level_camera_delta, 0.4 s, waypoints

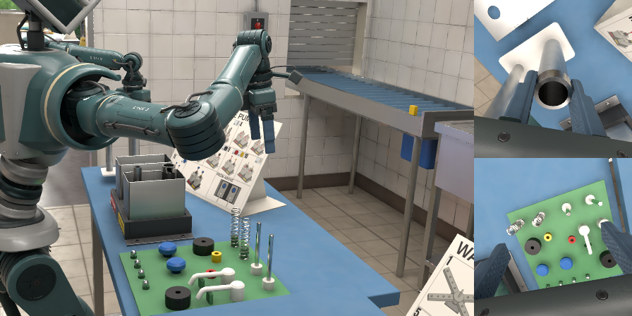R 69 307 1197, 15 99 5, 24 1 -97, 101. L -324 434 1826, 2 100 0, 89 -1 -45, 35. Base. Camera 623, 1 28 96, 100 -4 0

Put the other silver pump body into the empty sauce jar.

R500500500 L538384391500499500490 B500500500
